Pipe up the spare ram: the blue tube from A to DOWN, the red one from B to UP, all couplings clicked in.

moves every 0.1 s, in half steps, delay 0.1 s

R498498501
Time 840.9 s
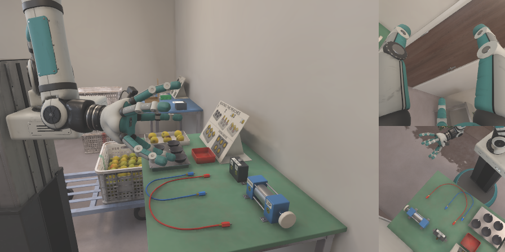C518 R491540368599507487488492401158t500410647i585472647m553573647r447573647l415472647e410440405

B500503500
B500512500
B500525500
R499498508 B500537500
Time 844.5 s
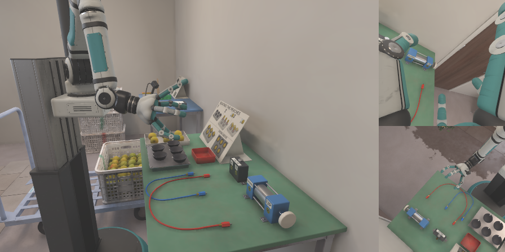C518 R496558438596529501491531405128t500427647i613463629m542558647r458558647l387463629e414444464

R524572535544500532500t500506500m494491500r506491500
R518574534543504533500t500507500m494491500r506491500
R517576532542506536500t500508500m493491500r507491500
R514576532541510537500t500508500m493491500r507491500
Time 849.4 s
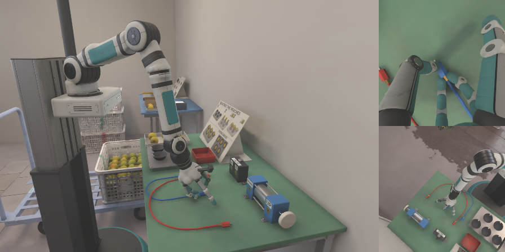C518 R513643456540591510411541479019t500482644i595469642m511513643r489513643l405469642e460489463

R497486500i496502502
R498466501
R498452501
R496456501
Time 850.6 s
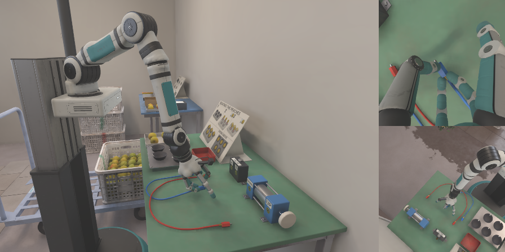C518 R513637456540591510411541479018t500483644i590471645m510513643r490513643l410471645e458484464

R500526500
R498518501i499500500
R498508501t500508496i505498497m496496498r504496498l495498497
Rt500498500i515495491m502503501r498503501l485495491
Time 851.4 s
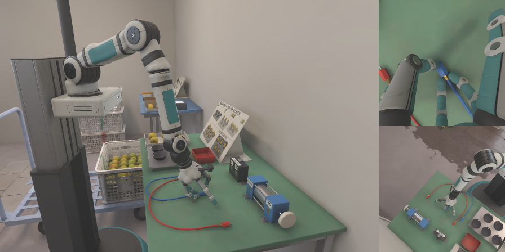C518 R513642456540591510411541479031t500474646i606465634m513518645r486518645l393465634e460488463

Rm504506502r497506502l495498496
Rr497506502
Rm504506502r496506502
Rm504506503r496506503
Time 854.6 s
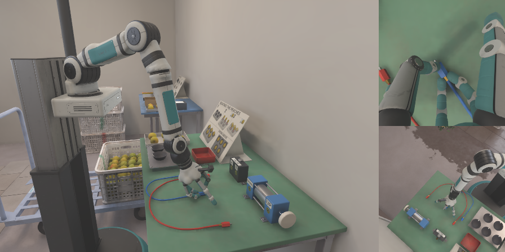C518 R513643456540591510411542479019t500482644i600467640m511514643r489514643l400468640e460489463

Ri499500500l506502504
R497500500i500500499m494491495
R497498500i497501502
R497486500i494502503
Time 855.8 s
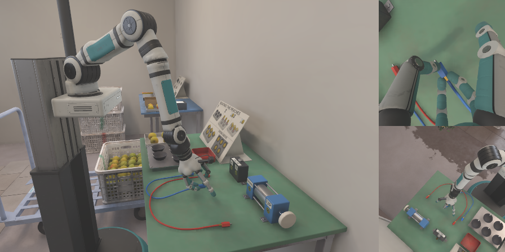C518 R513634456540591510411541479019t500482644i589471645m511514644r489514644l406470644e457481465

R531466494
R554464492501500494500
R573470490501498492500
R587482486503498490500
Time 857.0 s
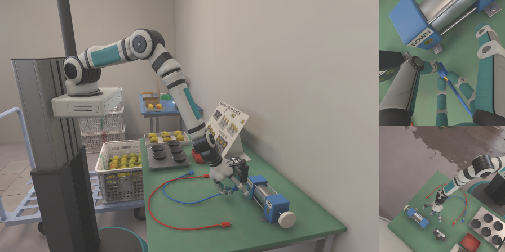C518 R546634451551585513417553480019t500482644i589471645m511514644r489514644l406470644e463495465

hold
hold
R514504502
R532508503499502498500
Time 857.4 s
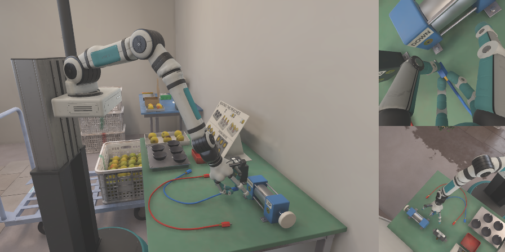C518 R548634451551585513417553480019t500482644i589471645m511514644r489514644l406470644e464496466

R538508504t500515491m494490494r505490494
R534504505
R524502505
R518498504
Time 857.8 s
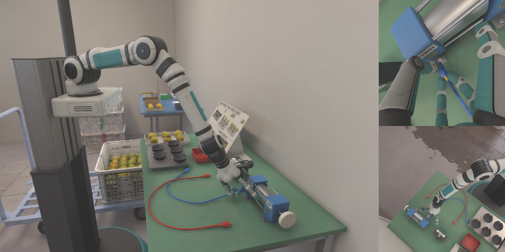C518 R555636452552585512417553480019t500482644i589471645m511514644r489514644l406470644e466501467

R512498503
R508496504
R502496503503500490500
R501494502505500484500
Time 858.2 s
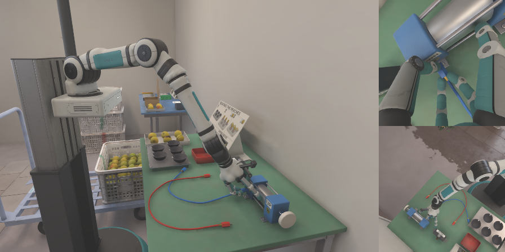C518 R557636452554583513419555481019t500483644i589471645m511514644r489514644l406470644e466503467

R498492501504500479500
R498488501505500476500
R499486498505500476500
R502488499505500476500t500500501i501500499m495495497r506496497l500500499
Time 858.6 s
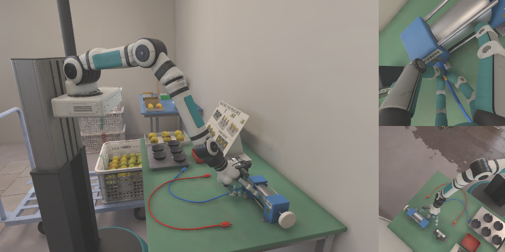C518 R556635452565574515428567483007t500496636i589471645m510511642r489510642l406470644e465502465

R503492500505500476500t500493506i503499498m497499500r504500500l498499499
R504492502505500476500t500490507i507498497m499502501r502502501l498499498
R506492501503500485500t500492505i510497495m500502501r501502501l495498497
R508494501i509498495l494498496
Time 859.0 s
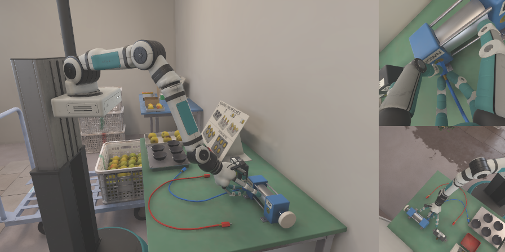C518 R557634452575564517437577486018t500487643i595469642m511515645r489515644l404469642e464505463

R506496501t500497502i508498495m500499501r500500501l492498495
R500498500500498497500t500494502i511497492m501501501r499501501l490497492
R496504498t500492502i511496491m502502501r498502501l489497491
R494512499t500494502i509497492m502502501r498502501l490497492
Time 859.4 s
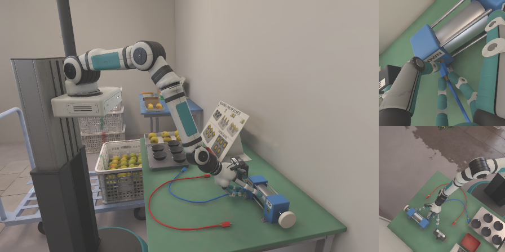C518 R557634452575563518438577485025t500480646i607465634m512518646r488517646l393465634e464505462

R493510500m502501501r498502501l494498495
hold
Rr499500500
Rt500502500m499499500r500499500
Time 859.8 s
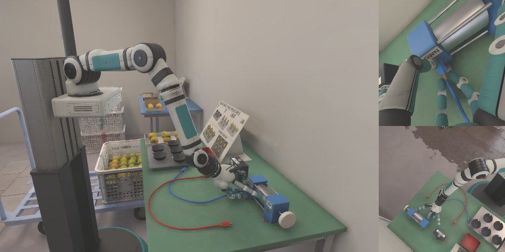C518 R556636452575563518438577485030t500477647i612464629m514519647r486519647l387464629e464506462

Rt500505500m497496500r503496500
R498500501t500506500
Rt500506500m497495500r503496500
Rm497496500r503496500
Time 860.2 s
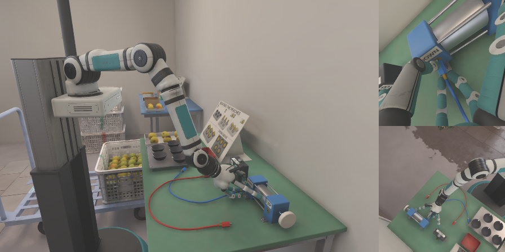C518 R556636452575563518438577485020t500483647i612464629m511515647r489515647l387464629e464507462

Rt500503499m498498499r502498499
Rt500507495i497501503m495494495r504494496l503501503
Rt500511493i495502505m494492493r506492494l506502505
R500496500t500512493i494502505m492490493r507491493l506502505
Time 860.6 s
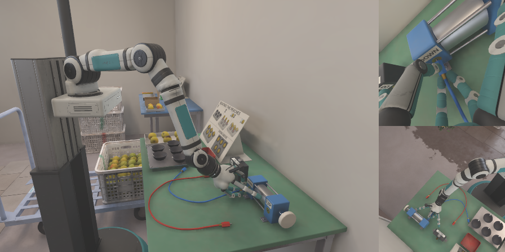C518 R556636452575563518438577485012t500488644i610464631m509512645r490512645l390464632e464507462

R500494500t500515491i494502505m490487491r510488491l506502505
R501494502i494502505l506502505
R504494502t500514491i494502505r510488491l506502505
R508494504i494502504l506502504
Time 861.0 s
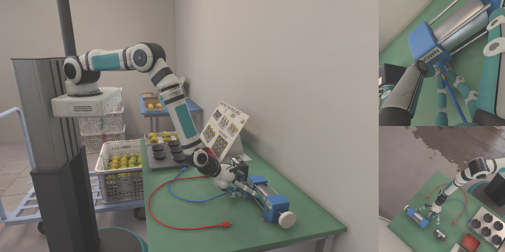C518 R556635452575563518438577486010t500491643i603467637m509512645r491512645l397467638e464506462

R512494503i494502504l506502504
R516492505i495501503r510488492l505501503
R518490507t500508495i495501503m492490494r507491494l505501503
R519490505t500504498i498501501m495493496r505493497l502500501
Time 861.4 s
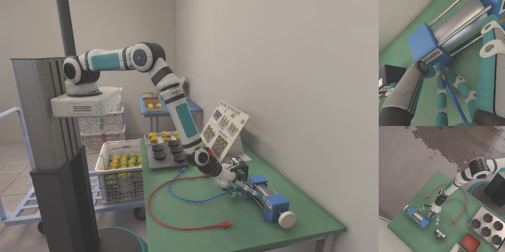C518 R557635452575564518438577486010t500492643i597468642m509512646r491513645l403469642e464506462

R519490505t500499500i500500499m497496498r503496498l499500499
R519492505t500498501i504499497m498496498r502497499l496499497
Ri507498496l494498496
R514498505i507498496m497495498l494498496
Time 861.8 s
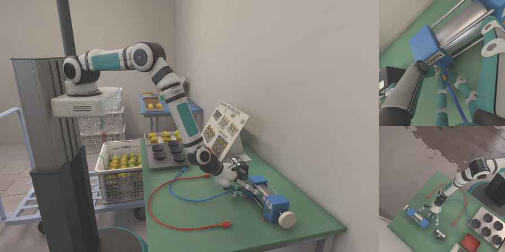C518 R558634452574564518437577485014t500491643i599468640m510515646r491515646l401468640e465506463

R512498503i505498497r502495498l495498497
R512498503i503499498l496499497
hold
R511498504i502499498
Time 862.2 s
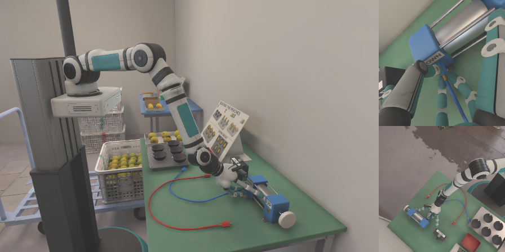C518 R558635452575564518438577485014t500490644i605466636m510514646r490515646l396466636e465507463

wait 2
R507496502i499500500
R501496502i499500501
R496496501
R493496500t500501500m497497499r502497499
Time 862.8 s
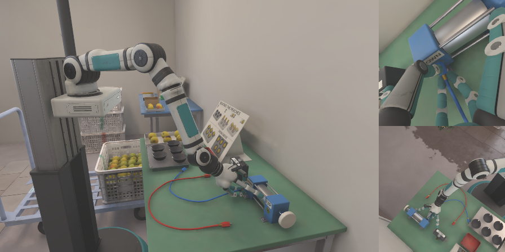C518 R558635452575564518438577485013t500490644i605465635m510513646r490514646l395466636e465506463

R493496500m499499500r501499500
R493496500t500500499m500501500r500501500
R493496500t500499499
R492496499t500498500i500500499m500501499r499502499
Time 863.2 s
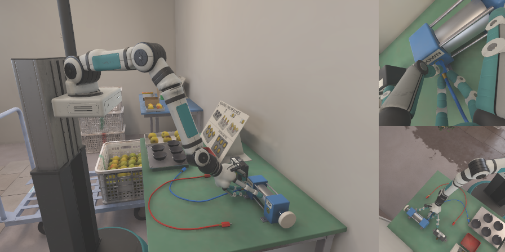C518 R557635452575563518438577485014t500490644i605466636m511514647r490514646l395466636e464506462

R492490499m500502499
R492484499t500496501i500500499m501503499r498503500
R492474499t500490502i503499498m504506500r496506501l497499498
R488470501t500487502i505499497m505506500r495507501l495498496
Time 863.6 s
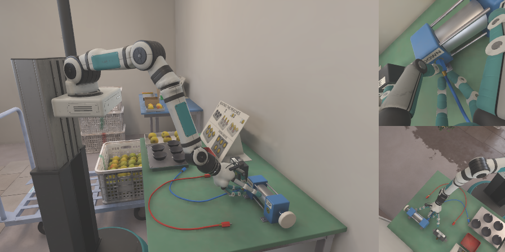C518 R555633452575563518438577485020t500486644i604466635m511516646r488516646l395466636e464503462

R478472517499500506500t500490502i505499496l494498495
R465478534498500511500t500494501i504499496r498502500
R450482553501500517500i503499497l497499497
R438486567501498524500t500498500i503499497l498499498
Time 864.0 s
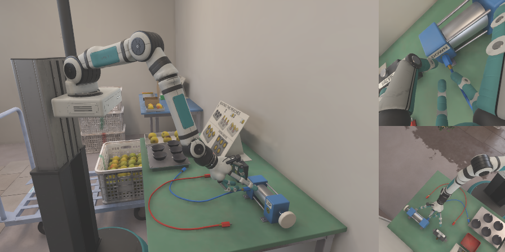C518 R550627457572567517434574485037t500474646i610464631m516521646r484522646l389464631e462493466

R430490576501498527500
R427494579501498527500
R426498581501498527500
R428502580499498528500
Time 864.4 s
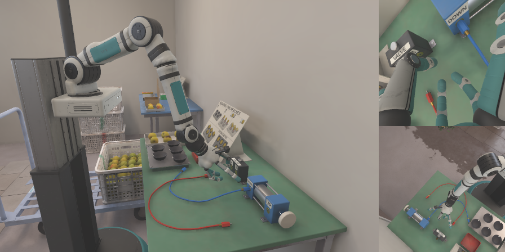C518 R534626473557580518422560485038t500473646i612464629m516522646r484522646l388463629e461481475

R433510574499498526500
R440518563500498523500
R457520546501500517500
R472516529501500512500
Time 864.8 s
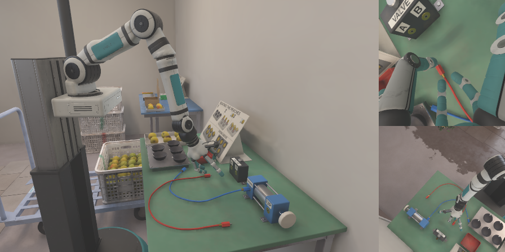C518 R520629487542589518412545483038t500473646i612464629m516522646r484522646l388463629e461477484

R483508513
hold
hold
hold
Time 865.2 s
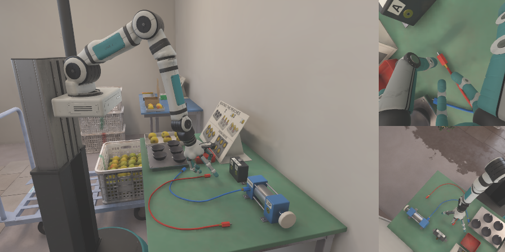C518 R518631490539590519411542484038t500473646i612464629m516522646r484522646l388463629e462478485

R511508504
R520516510t500501500m499500500r501499500
R517524509t500502499m499499499r501498499
R511528504t500507497i498500502m496495498r504495498l504502504
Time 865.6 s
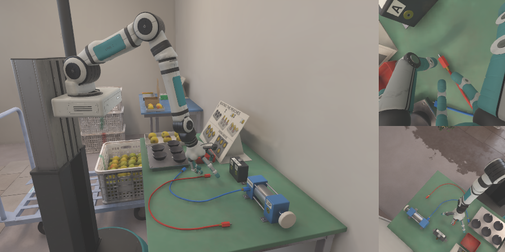C518 R521634492539590519411542484037t500473646i612464629m516522646r485521646l388463629e464481486

R504530502500500500500t500502500i501500500m499498500r501498500l499500500
R500532500i500500501m500500501l499500500
R500528500t500505498i496501503m497496498r503496498l502500501
R497522500t500500501i499500500m500499501r501499501l499500499
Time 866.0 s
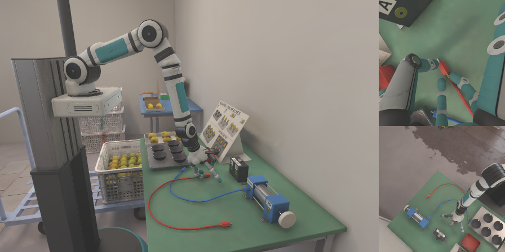C518 R522641492538590519411541484031t500476646i613463629m514520646r486519646l388464630e467488486

R497512500t500501500i501500499m499499500r501499500l499500499
Rt500507497i499501502m497496498r504495497l502501502
Rt500516492i496501504m493492495r508490494l506502505
Rt500516491i494502505m492491494r509489493
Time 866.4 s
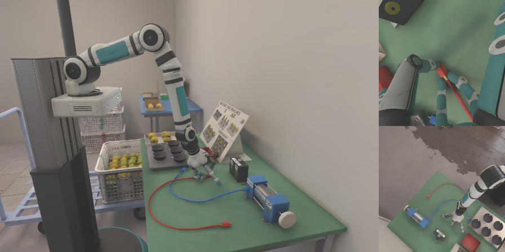C518 R522643492539590519411542484021t500481644i611464631m511514643r489515644l389464631e467489486

Ri494502505l506502505
Ri494502505l506502505
Ri494502505l506502504
Ri494502504l506502504
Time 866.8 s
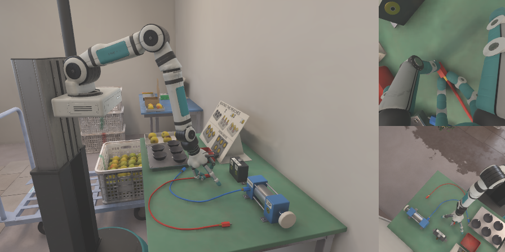C518 R522643492539590519411542483019t500482644i604466637m510513643r489514644l397467637e467489485

Ri496501503l507502504
R499498498l507502504
Ri497501502l507502504
R497496500i499500500l506502503
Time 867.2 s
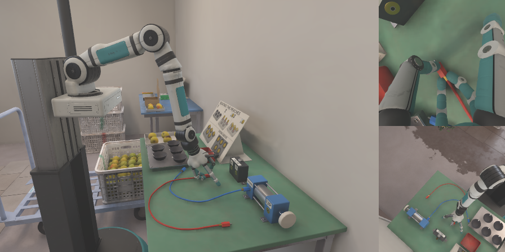C518 R522643492539590519411542484019t500482644i600468640m510513643r489514644l405469642e467489485

R497484500
R498464501i499500500m493492495l503501501
R500452500i496501502
R497456500i495502503
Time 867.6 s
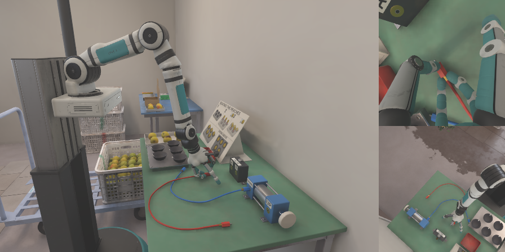C518 R522638492539590519411542484019t500482644i597468641m510513643r489514644l410471645e465484486

R497470500
Ri496502502
hold
hold
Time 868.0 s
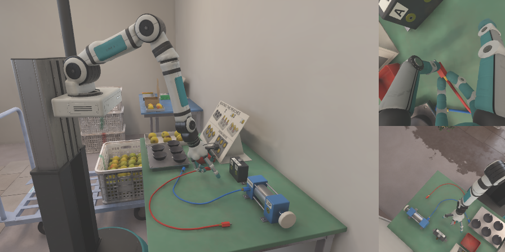C518 R522633492539590519411542484019t500482644i592470644m510513643r489514644l411471645e464481486

R508480494499500498500i498501501
R519462485498500494500
R541464474496500488500
R558478464493500485500
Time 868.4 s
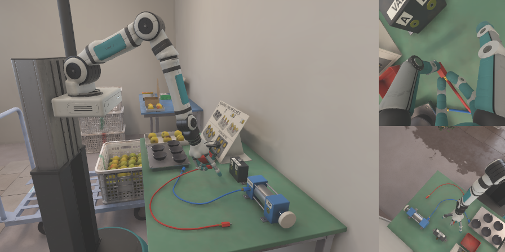C518 R525628490541589518412544483019t500482644i590471645m510513643r489514644l411471645e462478485

R562506463493502485500
R551528468493502485500
R533534480497500490500
R516528488498500494500
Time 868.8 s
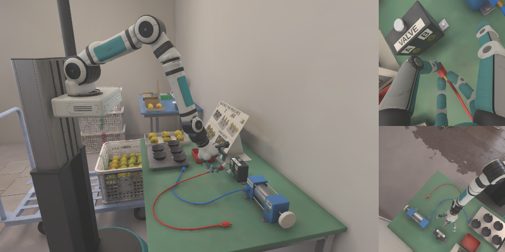C518 R538631483551585513417552482019t500482644i590471645m510513643r489514644l411471645e465485483

R505514494
hold
hold
hold
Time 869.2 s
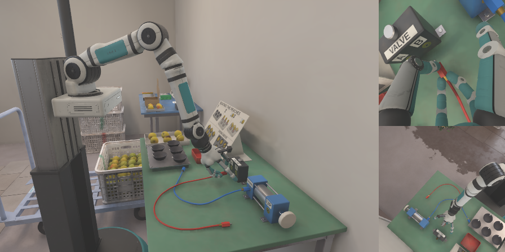C518 R539634482552584513418554481019t500482644i590471645m510513643r489514644l411471645e466488482

R514506505
R530510510
R533508510499500498500
R529504508
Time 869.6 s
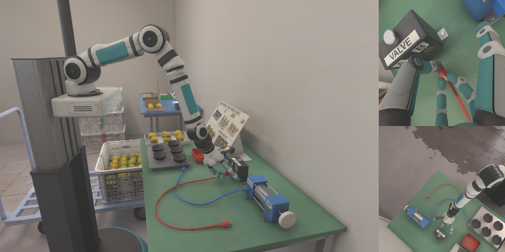C518 R545636484552584513418554481019t500482644i590471645m510513643r489514644l411471645e468491484

R522502506
R517498502
R511498502
R507498502502502499500
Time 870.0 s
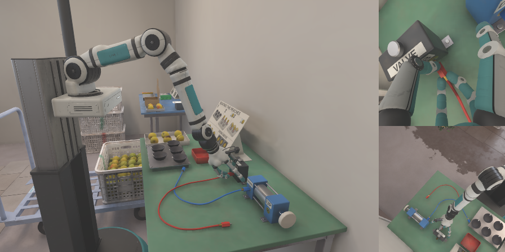C518 R549636485553584512418554481019t500482644i590471645m510513643r489514644l411471645e469493485

R501496502503500490500
R500494500504500482500
R500490500506500478500
R500488500505500476500
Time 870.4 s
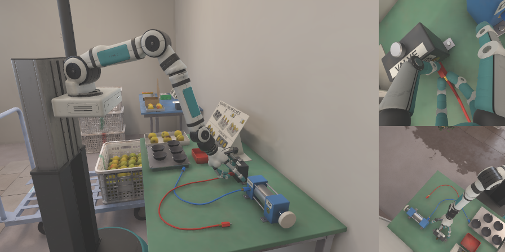C518 R549636485560578515423562483014t500488641i590471645m510513643r489513644l411471645e469494484

R500486500505500476500t500507496
R503490500505500476500t500501501m493493496r508492495
R504492499506500475500r508493495
R504490499505500476500t500501500m492492495r509492494
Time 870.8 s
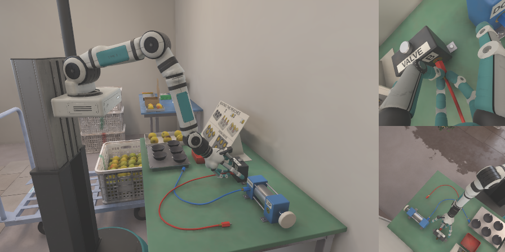C518 R548634485572567517434574486007t500495638i590471645m510511643r489511643l411471645e469496481

R508490501503500485500t500502499r509491494
R511492502
R508494501t500497503i506498497m494496497r506495497l494498497
R506498501t500487507i513495492m499503501r501503501l487496493
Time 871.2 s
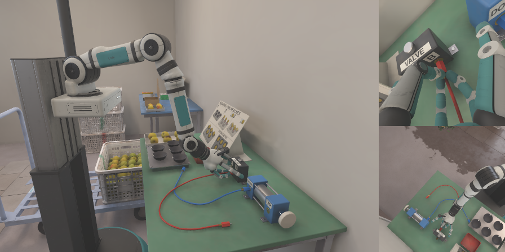C518 R548634485576563518438578487007t500496638i591471645m511511644r489510644l410471644e469498481

R502504499t500482509i521493485m503507503r497508503l483494489
R499510498t500491506i518494487m501505502r499505502l482494487
R496510501t500499503m501503502
R496504501t500504501r500501501
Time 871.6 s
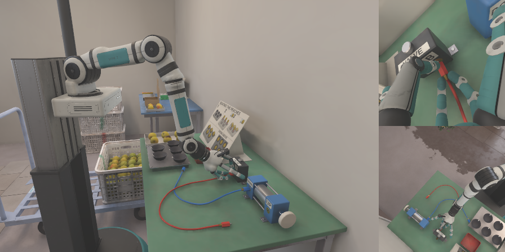C518 R548635485576562518439578487023t500482646i612464630m512516646r488516646l389464631e469499480

Rt500502500m499499500r501499500
Rt500507496i498501502m495493497r505493497l503501502
R497496500t500501500i500500499m498498500r502498500l500500499
R500494500i500500499m500501500r500501500l499500499
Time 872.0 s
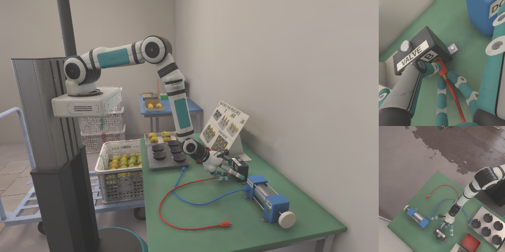C518 R548635485576562518439578487015t500488645i611464630m511514646r489514646l390464631e469500480

R506492501t500504498i499500501m497496497r503496497l500500501
R508494501t500513492i497501503m493490493r508490493l502501503
R510494503t500517489i494502505m490486491r510486491l506502505
R514492502t500511492i494502505l506502505
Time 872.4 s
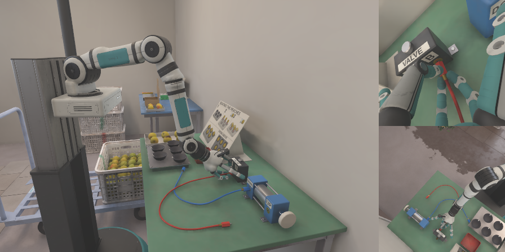C518 R548635485576562518439578487010t500493642i609465632m510513645r490513645l390464632e469499481

R517490502t500505496i494502505m492491494r507491494l508502506
R520490503t500502499i494502505m495494497r505494497l503501502
R520492503t500497502i494502504m498497499r503497499l498500499
R520492503t500496503i497501502m499498500r502498500l494498495
